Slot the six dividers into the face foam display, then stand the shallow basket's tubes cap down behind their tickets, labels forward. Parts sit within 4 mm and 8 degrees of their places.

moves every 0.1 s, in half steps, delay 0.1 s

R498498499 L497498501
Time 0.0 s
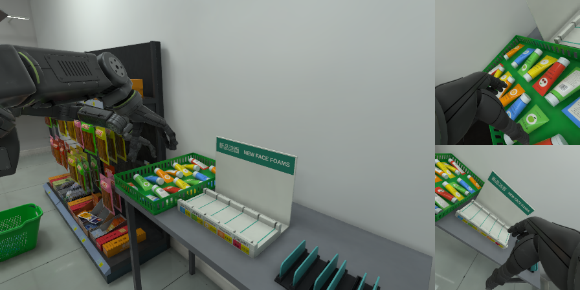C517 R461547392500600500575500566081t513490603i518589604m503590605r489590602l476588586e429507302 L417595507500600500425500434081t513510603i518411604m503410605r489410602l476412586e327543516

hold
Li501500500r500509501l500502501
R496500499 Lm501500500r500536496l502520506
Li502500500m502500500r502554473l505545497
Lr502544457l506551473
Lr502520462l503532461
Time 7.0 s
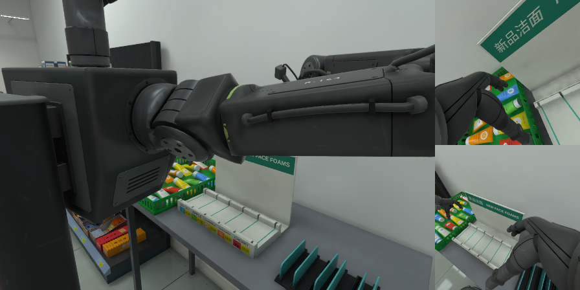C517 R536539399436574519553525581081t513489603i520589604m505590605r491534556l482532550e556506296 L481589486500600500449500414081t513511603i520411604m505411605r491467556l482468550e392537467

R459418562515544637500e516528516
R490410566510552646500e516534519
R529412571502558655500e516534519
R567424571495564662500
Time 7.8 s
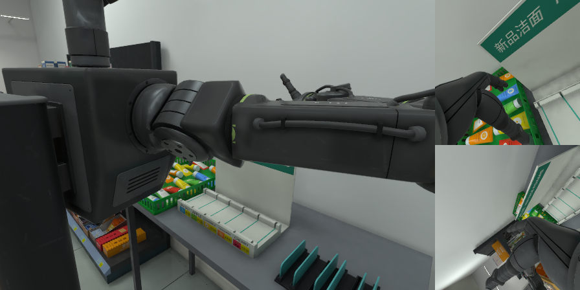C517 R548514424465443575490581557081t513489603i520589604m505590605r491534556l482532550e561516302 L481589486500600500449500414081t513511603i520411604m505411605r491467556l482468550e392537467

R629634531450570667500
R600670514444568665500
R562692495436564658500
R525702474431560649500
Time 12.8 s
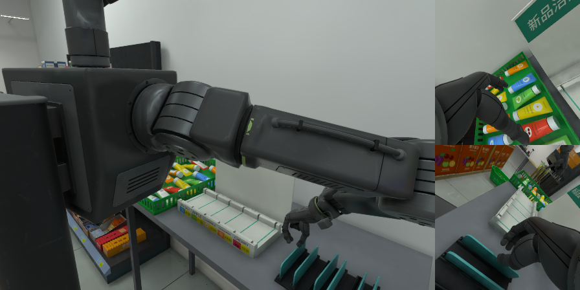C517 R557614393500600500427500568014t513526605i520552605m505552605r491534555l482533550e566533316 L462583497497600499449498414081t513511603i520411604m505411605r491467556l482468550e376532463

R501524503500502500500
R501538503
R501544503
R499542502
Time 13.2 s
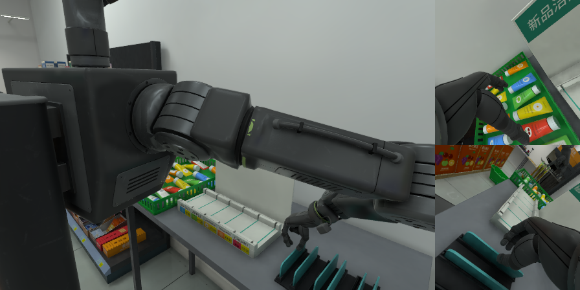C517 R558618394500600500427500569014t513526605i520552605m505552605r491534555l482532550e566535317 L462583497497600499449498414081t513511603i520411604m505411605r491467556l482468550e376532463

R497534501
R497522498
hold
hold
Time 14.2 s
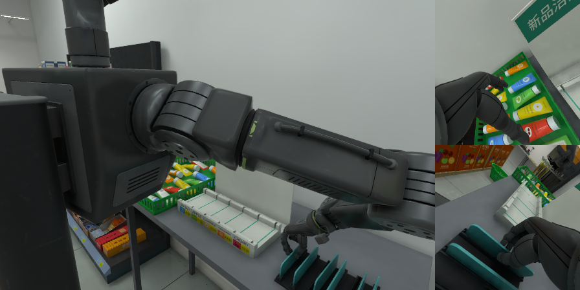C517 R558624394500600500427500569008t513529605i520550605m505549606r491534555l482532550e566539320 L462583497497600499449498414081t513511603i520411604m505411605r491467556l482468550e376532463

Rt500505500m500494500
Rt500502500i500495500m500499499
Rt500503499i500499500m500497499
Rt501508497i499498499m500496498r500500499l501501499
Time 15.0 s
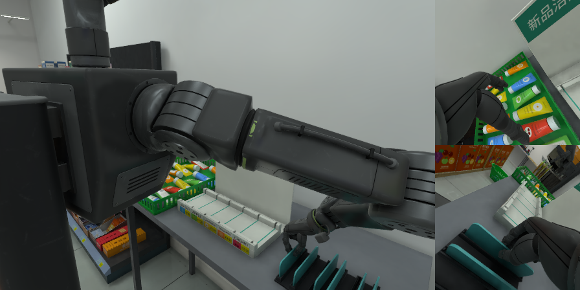C517 R558621394500600500427500569000t513533605i519545605m506545606r491534553l482533548e566537318 L462583497497600499449498414081t513511603i520411604m505411605r491467556l482468550e376532463

R485416514r500500498
R463420535502500501500r500500498l501501498
R441442561
R422466580503502502500r500501498l500501498
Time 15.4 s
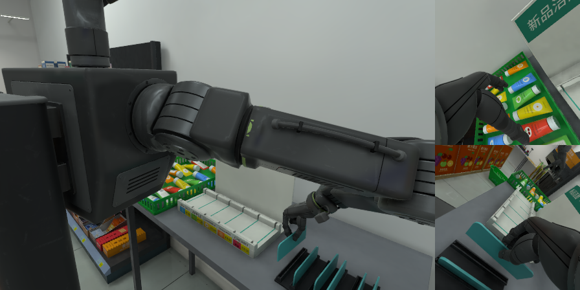C517 R555610396500600500427500569000t513533605i520545605m505544606r492534551l482533546e566533317 L462583496497600499449498414081t513511603i520411604m505411605r491467556l482468550e376532463

R412486592502502504500e510528573
R407496596
R405498597503500502500
R404498596505502503500
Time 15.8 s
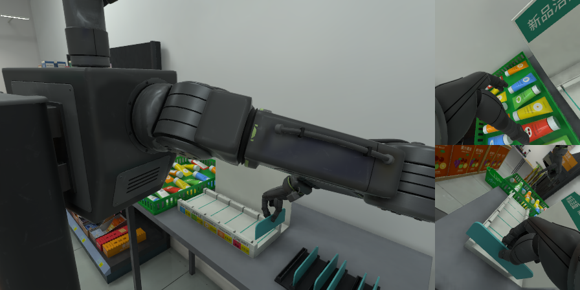C517 R541606411499600501428499569000t513533605i520545605m505544606r492535549l482534544e568537327 L462583497497600499449498414081t513511603i520411604m505411605r491467556l482468550e376532463

R404498596t500509497r500501499l500501500
R405498595505502503500e485532606
R407498596
R407498596
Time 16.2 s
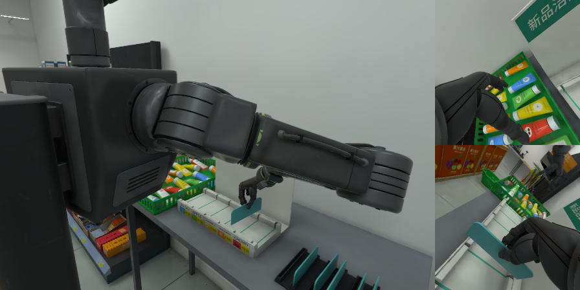C517 R525606428497600502428496570000t513533605i520545605m505544606r492535548l482535544e566543345 L462583497497600499449498414081t513511603i520411604m505411605r491467556l482468550e376532463

R405498597503502502500
R407498596505502503500
R407498596
R407498596506502502500e439516606
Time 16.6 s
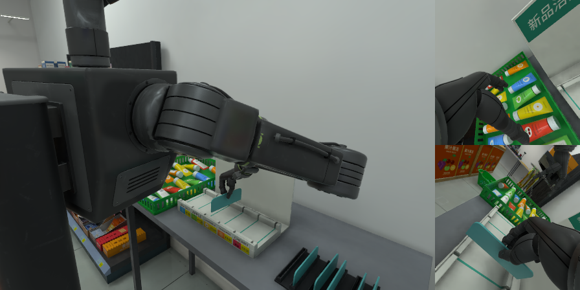C517 R509606446495600504429494570000t513533605i520545605m505544606r492535548l482535544e560548363 L461583497497600499449498414081t513511603i520411604m505411605r491467556l482468550e376532463

R407498596
R407498596505502503500
R408500594
R409502593
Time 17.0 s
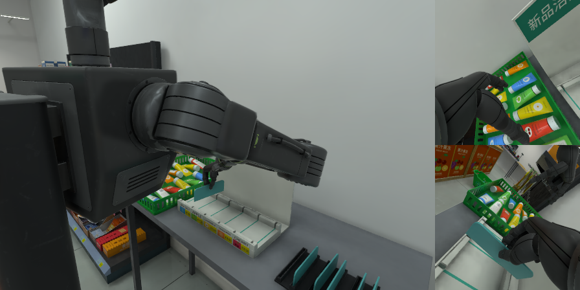C517 R492606463494600505430492571000t513533605i520545605m505544606r492535548l482535544e549551381 L461583497498600499449498414081t513511603i520411604m505411605r491467556l482468550e376531463

R424510578504502501500
R449522552
R475526526 L501498496
R493520507
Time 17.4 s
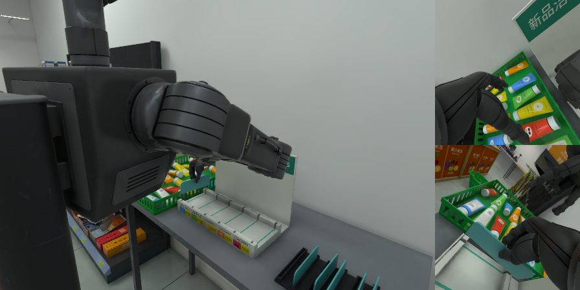C517 R478607477493600507430491571000t513533605i520545605m505544606r492535548l482535544e534553394 L461583497498600499449498414081t513511603i520411604m505411605r491467556l482468550e376531463

R498508499502500501500
hold
hold
hold
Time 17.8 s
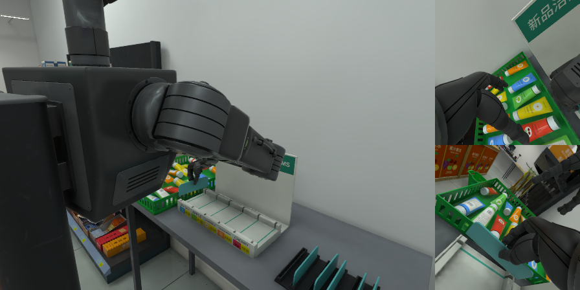C517 R477610478493599507430490571000t513533605i520545605m505544606r492535548l482535544e532554395 L461583497498600499449498414081t513511603i520411604m505411605r491467556l482468550e376531463

hold
R503498495
R505498493
hold
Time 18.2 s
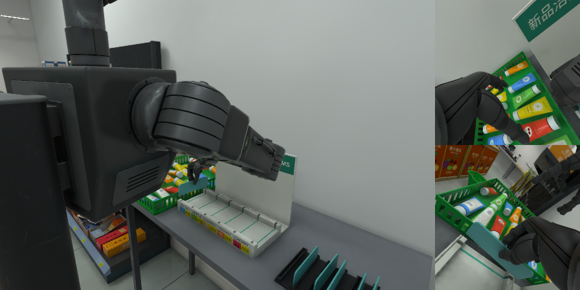C517 R477610478493599507430490571000t513533605i520545605m505544606r492535548l482535544e532555395 L461583497498600499449498414081t513511603i520411604m505411605r491467556l482468550e375532463

hold
hold
R501504496498492496500
R499508494494484491500
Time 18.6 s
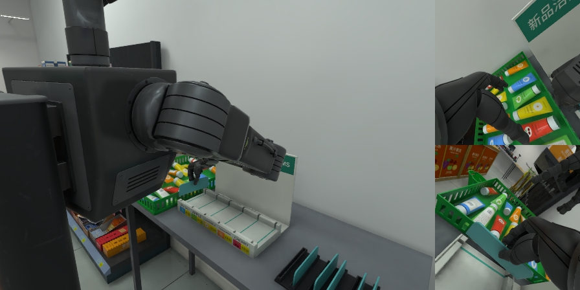C517 R478610478493600507429490570000t513533605i520545605m505544606r492535548l482535544e532555395 L461583497498600499449498414081t513511603i520411604m505411605r491467556l482468550e375531463

R499514494494482491500
R499516494496486492500
R499516494
R501514496
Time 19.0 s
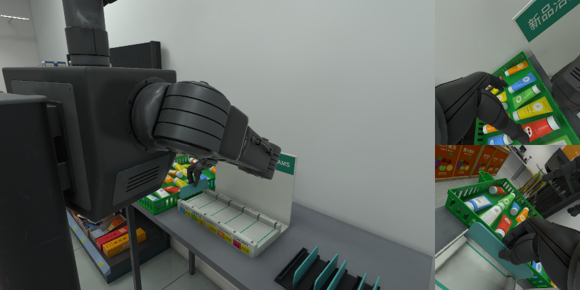C517 R478613477497600504423495564000t513533605i520545605m505544606r492535548l482535544e529554397 L461583497498600499449498414081t513511603i520411604m505411605r491467556l482468550e376532463

hold
R501504496
hold
hold
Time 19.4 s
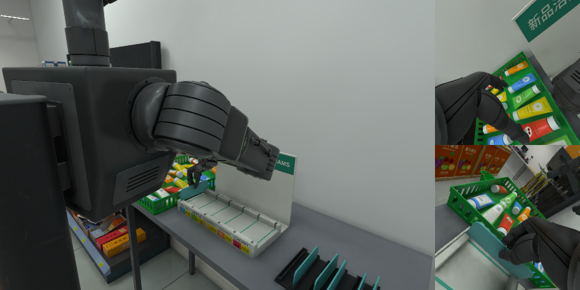C517 R478614477498600504423496564000t513533605i520545605m505544606r492535548l482535544e528555397 L461583497498600499449498414081t513511603i520411604m505411605r491467556l482468550e376531463

hold
Rt500513495i499495498m500493497
R499500497t502524489i498489496m499488494r500500501l500499501
R499508497t505535479i496483492m498482489
R499518497t505537477i496482491m497481488r500500499l500500499
R501526496
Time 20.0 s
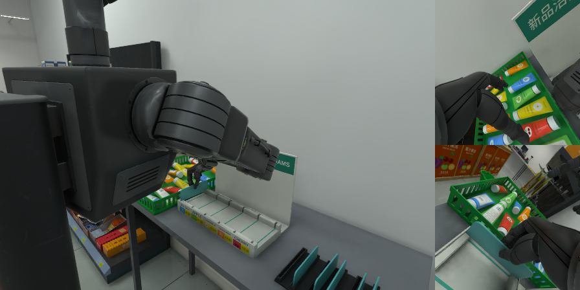C517 R478615477498600504423496564000t513534604i520544605m507544606r492535549l482534545e528555397 L461583497498600499449498414081t513511603i520411604m505411605r491467556l482468550e376531463

R501528496498500499500r500501498e485508504
R501520496i496482490m498481487e488504506
Re492500504
hold
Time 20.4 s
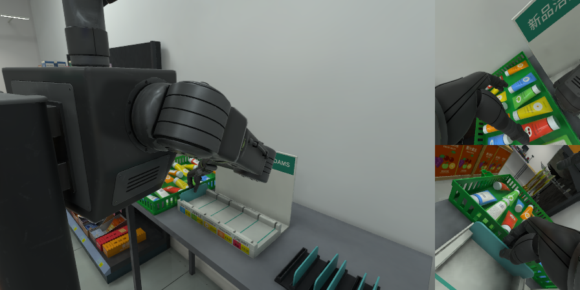C517 R478619477498600503423496564000t512534604i520544605m505544606r492536547l481535543e526556397 L461583497498600499449498414081t513511603i520411604m505411605r491467556l482468550e376532463

hold
hold
Rt504529485i496486494m499485492
R501504496t501511496i499495498m500495497
Rt500499500i499500500m500501500
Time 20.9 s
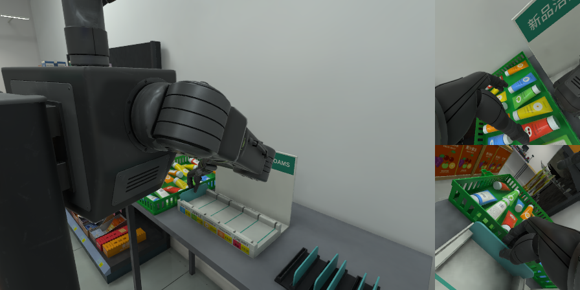C517 R478619477498600503423496564000t512534604i521544605m505543605r492536547l481535543e526556397 L461583497498600499449498414081t513511603i520411604m505411605r491467556l482468550e376532463

R501500496t500499500i498501500m500501500
R499484497t500499500i499502500m500502500
R503464495t500499500i500502500m500502500
R516448480t500495499i500505499m500506499r500499501l500500501
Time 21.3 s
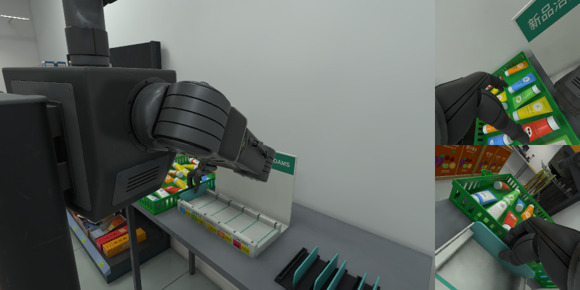C517 R478619477498600503423497564002t512531605i521546606m505546606r492536547l481535543e526556397 L461583497498600499449498414081t513511603i520411604m505411605r491467556l482468550e376532463

R535446461t500494500i499506500m500507500r500500503l500499503
R559460436t500496500i499505500m500505500r500499504
R579480418500502500500i499502500r500497504l501498503e591486432
R591494405497502501500r500498503l501499503
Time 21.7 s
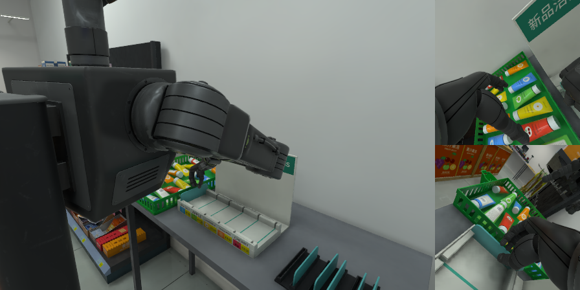C517 R482611472499600503423497564014t512526605i520552605m505552605r492536550l481534546e536553393 L461583497498600499449498414081t513511603i520411604m505411605r491467556l482468550e376531463

R594498400497502501500r500499503
R592500399
R592500399498502499500r500500502l500500502
R594502400
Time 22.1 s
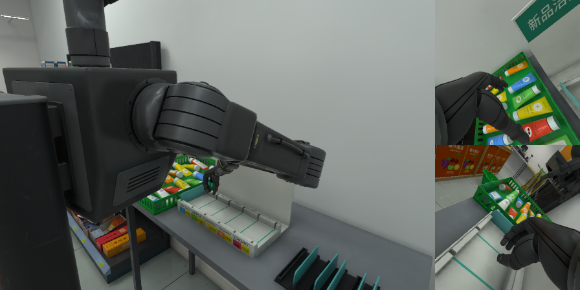C517 R498610456499600503424497565014t512526605i520552605m505553606r492533554l482533548e552551377 L461583497498600499449498414081t513511603i520411604m505411605r491467556l482468550e375532463

R595502398r500500501e555478397
R595502398497502501500
R594500400r500500501
R594500400497502501500
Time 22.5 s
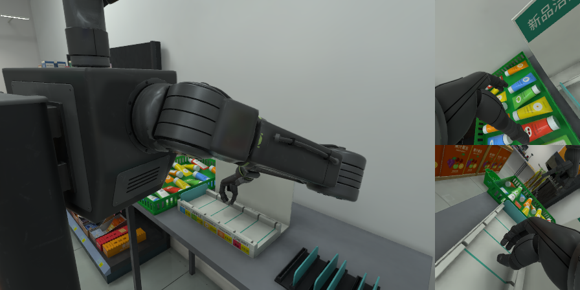C517 R517610437499600503425498566014t512526605i520552605m505553606r492533555l482533550e564547354 L461583497498600499449498414081t513511603i520411604m505411605r491467556l482468550e375532463

R594500400
R594502400498502499500
R594502400497502498500
R593502401
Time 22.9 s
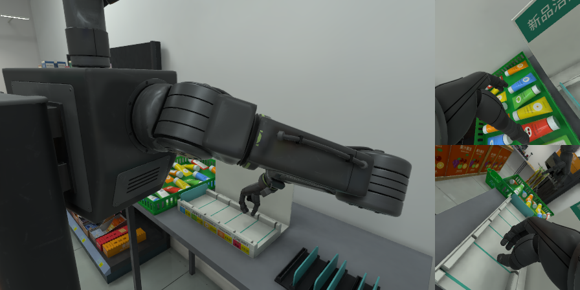C517 R531610423499600502426498567014t512526605i520552605m505553606r492533556l482533550e567544339 L462583497498600499449498414081t513511603i520411604m505411605r491467556l482468550e375532463

R593500401497502501500
R592500403
R592500403498502499500
R590500402
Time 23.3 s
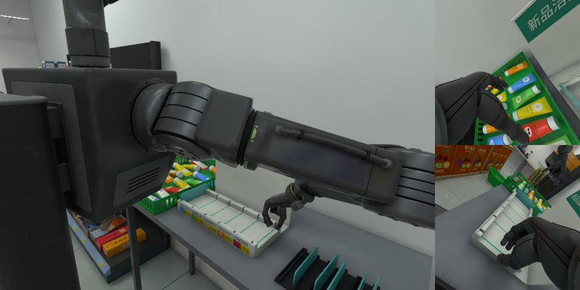C517 R548611406499600501426499568014t512526605i520552605m505553606r492533556l482533550e567538323 L462583496498600499449498414081t513511603i520411604m505411605r491467556l482468550e376532463

R586502408498502499500
R566512429
R542522454
R519518477498500499500
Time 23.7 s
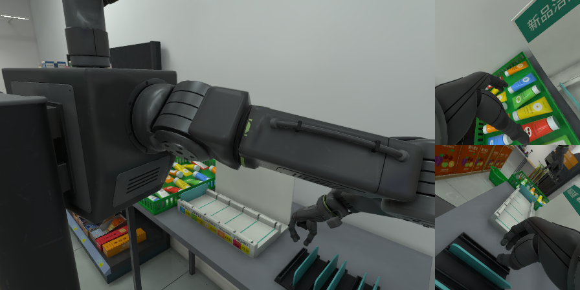C517 R563612389500600501427499569014t512526605i520552605m505553606r492533556l482533550e565532313 L462583496498600499449498414081t513511603i520411604m505411605r491467556l482468550e376532463

R507510490
hold
hold
hold
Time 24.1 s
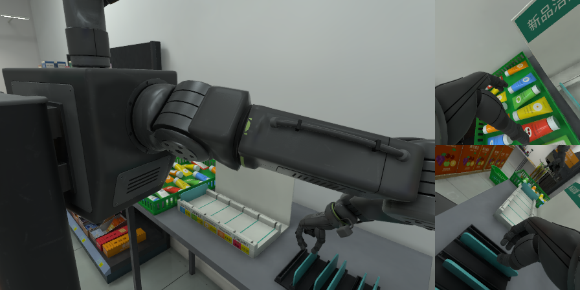C517 R565614387500600500427500569014t512526605i520552605m505553606r492533556l482533550e565532313 L462583496497600499449498414081t513511603i520411604m505411605r491467556l482468550e376532463

hold
hold
R497498501
R496498502
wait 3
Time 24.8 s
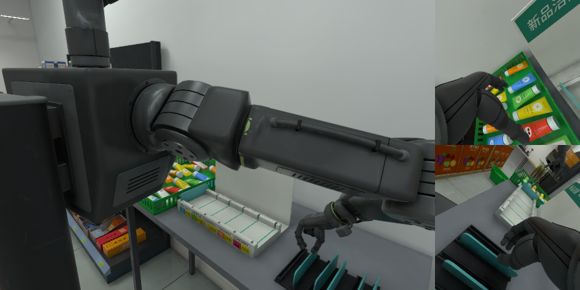C517 R565614388500600500427500569014t512526605i520552605m505553606r492533556l482533550e565533313 L462583496497600499449498414081t513511603i520411604m505411605r491467556l482468550e376532463

R497510498e503500509
R497522498
R497534498
R498540499
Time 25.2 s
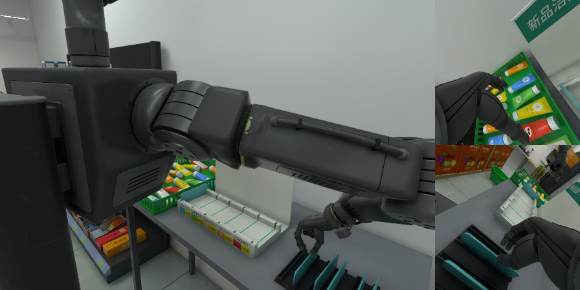C517 R565616388500600500427500568014t512526605i520552605m505553606r492533556l482533550e565533314 L462583496498600499449498414081t513511603i520411604m505411605r491467556l482468550e376532463

R496540499
R498534499
R498522499
hold
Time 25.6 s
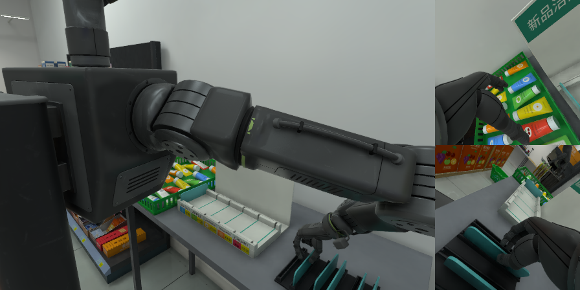C517 R565623388500600500427500568014t512526605i520552605m505553606r492533556l482533550e565536316 L462583496497600499449498414081t513511603i520411604m505411605r491467556l482468550e376532463

hold
hold
Rt500503500i500499501m500497500
Rt500506500i500496501m500494500
hold
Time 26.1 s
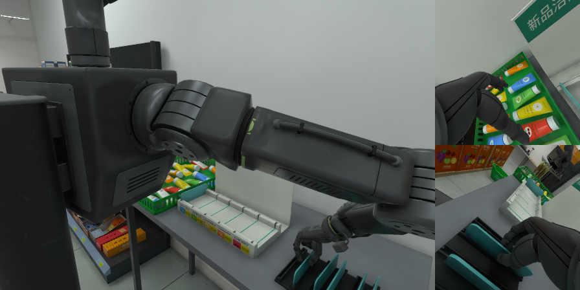C517 R565624388500600500427500568012t512527605i520552606m505551606r492533556l482533550e565537317 L462583496497600499449498414081t513511603i520411604m505411605r491467556l482468550e376532463

Rt500505500i500493500m500494500
Rt500505500i500493500m500494500
Rt500505499i500493499
Rt501505498i500497498m500498498r500500499
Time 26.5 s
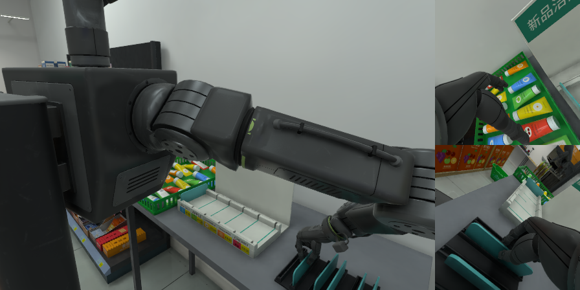C517 R565624388500600500427500568001t512532605i520545606m505545607r492533556l482533550e565537317 L462583496497600499449498414081t513511603i520411604m505411605r491467556l482468550e376532463

Rt501509496i499497498m500497497r500500498l500500498
R498496499r500500497l501500498
R498480499t501510497i499495499m499495498
R497460501t501509498r500500498l501500498
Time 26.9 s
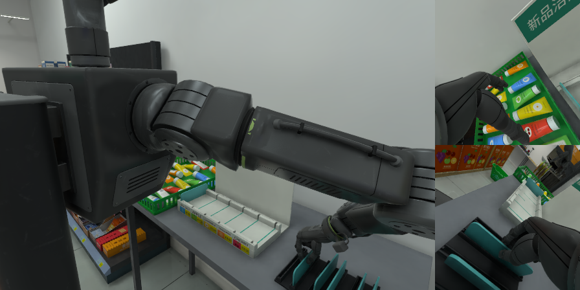C517 R565624388500600500427500569000t513533604i520545606m506545605r492533553l482533548e565537317 L462583496497600499449498414081t513511603i520411604m505411605r491467556l482468550e376532463

R496432499
R491414506r500500498l500500498
R472416527
R449432552502500501500r500500498l500500498
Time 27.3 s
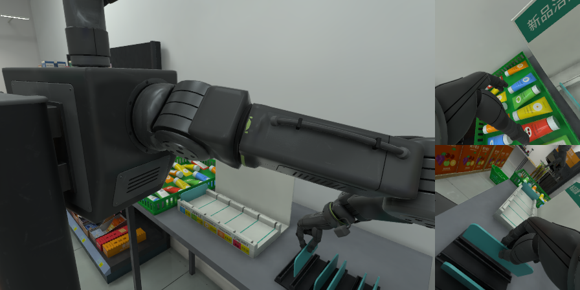C517 R563610389500600500427500569000t512533605i521545606m505545606r492533551l482533546e565531313 L462583496497600499449498414081t513511603i520411604m505411605r491467556l482468550e376532463

R426458575
R413480590503500502500
R407492599503502502500e513532572
R403498601503502502500r500501499l500501499
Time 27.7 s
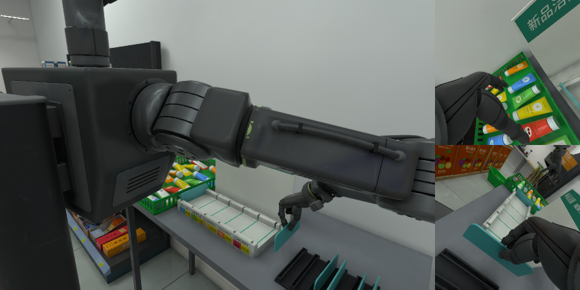C517 R552606401500600501427499569000t512533605i521545606m505545606r492533550l482533545e566533317 L462583496497600499449498414081t513511603i520411604m505411605r491467556l482468550e376532463

R402498600503500502500
R402498600503500502500
R403498598505500503500
R404498599i498495498r499501499l500501500
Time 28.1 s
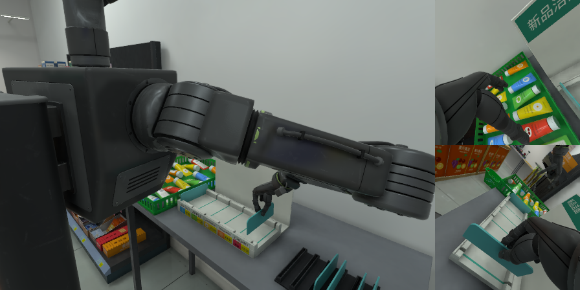C517 R535606419498600502427497569000t512533605i521545606m505545606r492534549l482534544e568539332 L462583496497600499449498414081t513511603i520411604m505411605r491467556l482468550e376532463

R404498599503502502500
R404498599503502502500e474528614
R403500598e467526614
R403500598503500502500e458524612
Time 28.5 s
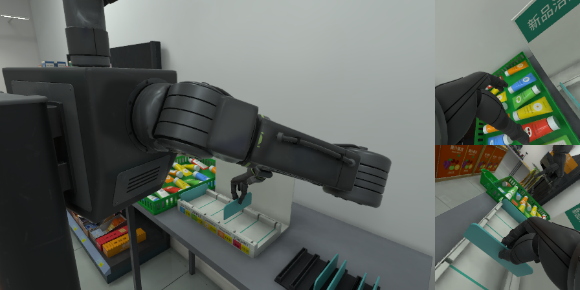C517 R519606437497600503428495569000t512533605i520545606m505545606r491535548l482535544e565546351 L462583497497600499449498414081t513511603i520411604m505411605r491467556l482468550e376532463

R403500598503500502500e450524611
R404498599505500503500e442520608
R405500597
R412504592503502502500
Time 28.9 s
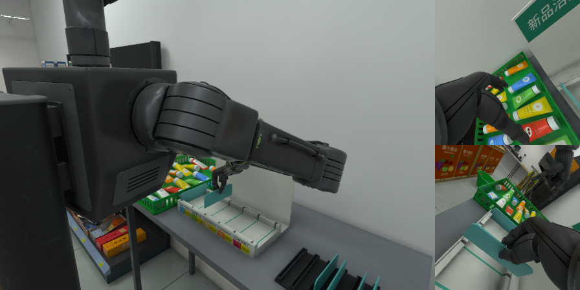C517 R502606454495600505428493569000t512533605i520545606m505545606r491535548l482535544e557549370 L461583497497600499449498414081t513511603i520411604m505411605r491467556l482468550e376532463

R433516568
R460528540
R484526516
R496514502503500499500
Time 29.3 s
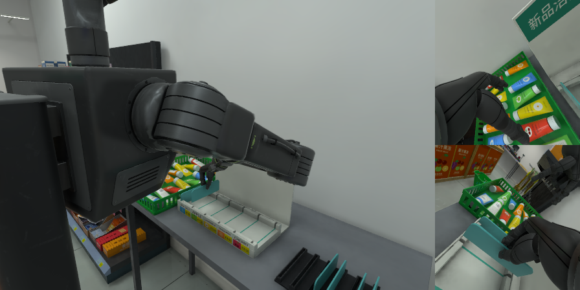C517 R490609466494600505428492569000t512533605i520545606m505545606r491535548l482535544e546552384 L461583497498600499449498414081t513511603i520411604m505411605r491467556l482468550e376532463

hold
hold
hold
hold
hold
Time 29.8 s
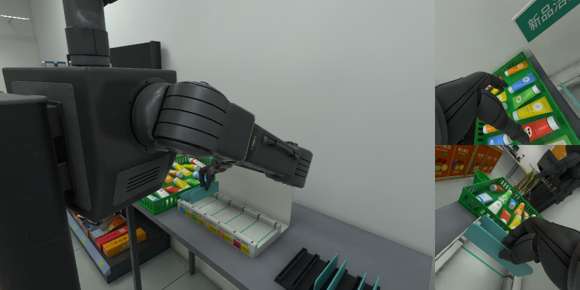C517 R490610466494600506428492569000t512533605i520545606m505545606r491535548l482535544e545554384 L461583497498600499449498414081t513511603i520411604m505411605r491467556l482468550e375532463

R502498497
R503498495
hold
hold
hold
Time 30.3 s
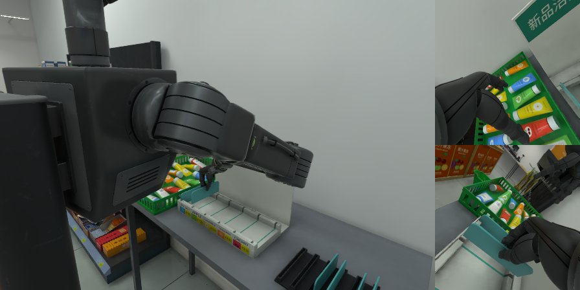C517 R491610466494600506428492569000t512533605i520545606m505545606r491535548l482535544e545554384 L461583497498600499449498414081t513511603i520411604m505411605r491467556l482468550e375532463

R499506497497500501500
R501512496496498499500
R501516496
R501518496
R499516497
